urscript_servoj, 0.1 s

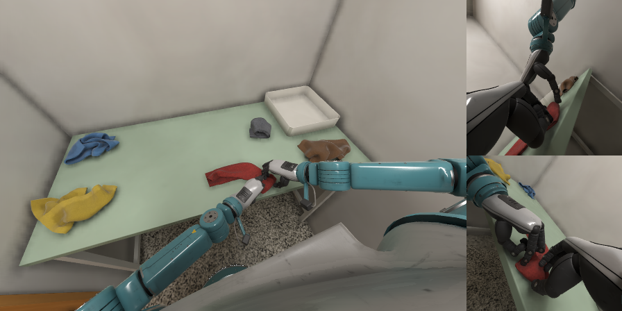R joints 1 77 -38 133 7 -35 57, 361 -265 832, 16 7 -99, 90 40 17, 29, tips 15 25 124, 21 69 125, 4 69 126. L joints 28 3 -73 82 -41 -8 62, 358 -227 817, 32 -63 -71, -31 63 -71, 0, tips 21 -44 80, 19 -41 121, 6 -44 75. Torso joints 309. Base. Head -22 52. Camera 137 -28 1357, 57 -23 -79, -38 -93 0
servoj([0.0175, 1.3391, -0.6588, 2.3220, 0.1270, -0.6025, 0.9989]) # right
rq_move(178) # right
set_thumb([0.015, 0.025, 0.124]) # right
set_index([0.021, 0.069, 0.125]) # right
set_middle([0.004, 0.069, 0.126]) # right
servoj([0.4803, 0.0441, -1.2809, 1.4336, -0.7122, -0.1447, 1.0781]) # left
rq_move(255) # left
set_thumb([0.021, -0.044, 0.080]) # left
set_index([0.019, -0.041, 0.121]) # left
set_middle([0.006, -0.044, 0.075]) # left
set_torso([0.309])
set_base([0.000, 0.000, 0.0000])
set_head([-0.3847, 0.9085])

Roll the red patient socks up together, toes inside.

servoj([0.0131, 1.3230, -0.6636, 2.3052, 0.1160, -0.5948, 0.9934]) # right
set_thumb([0.015, 0.025, 0.125]) # right
set_index([0.021, 0.069, 0.126]) # right
set_middle([0.004, 0.069, 0.125]) # right
servoj([0.4798, 0.0434, -1.2801, 1.4321, -0.7130, -0.1436, 1.0778]) # left
set_index([0.020, -0.037, 0.119]) # left
set_head([-0.3817, 0.9085])
